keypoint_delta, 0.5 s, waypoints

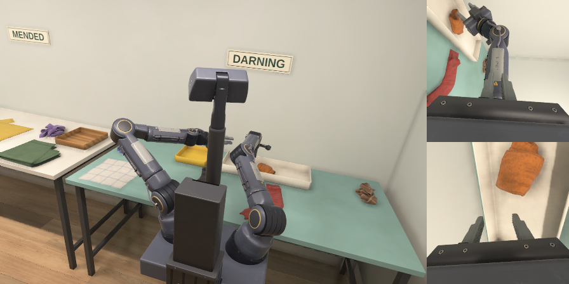R 317 734 1556, 18 76 62, -21 65 -73, 55. L 129 536 1282, 90 18 40, 19 -98 -1, 13. Base. Camera 861, 3 40 92, 100 -8 0

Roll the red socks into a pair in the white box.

R500500500 L500500500498499502501500496 B500500500
